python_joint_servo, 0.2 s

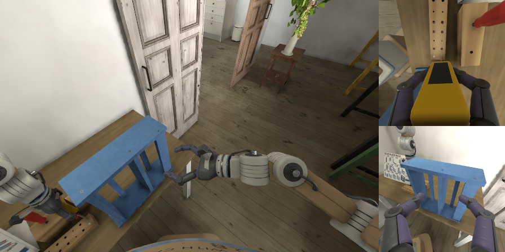R joints 21 26 -46 119 -39 -25 135, 332 41 377, 31 88 -36, 94 -33 0, 71, tips 0 -44 146, 0 43 146. L joints 78 68 -122 106 -50 -15 -6, 252 443 180, -2 2 -100, 64 77 0, 35, tips 0 25 145, 0 -26 146. Torso joints 748. Base. Camera 93 -1 815, 66 -2 -75, -4 -100 0
right.servo_j([0.367, 0.459, -0.805, 2.084, -0.677, -0.428, 2.349])
right.gripper.move(0.071)
right.move_thumb(0.000, -0.044, 0.146)
right.move_index(0.000, 0.043, 0.146)
left.servo_j([1.357, 1.180, -2.129, 1.844, -0.878, -0.267, -0.100])
left.gripper.move(0.035)
left.move_thumb(0.000, 0.025, 0.145)
left.move_index(0.000, -0.026, 0.146)
torso.move(0.748)
base.move(0.000, 0.000, 0.000)

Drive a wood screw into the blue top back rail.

right.servo_j([0.368, 0.457, -0.806, 2.083, -0.678, -0.429, 2.349])
right.move_thumb(0.000, -0.045, 0.145)
left.servo_j([1.346, 1.176, -2.131, 1.834, -0.865, -0.268, -0.105])
left.gripper.move(0.020)
left.move_thumb(0.000, -0.011, 0.126)
left.move_index(0.000, 0.026, 0.113)
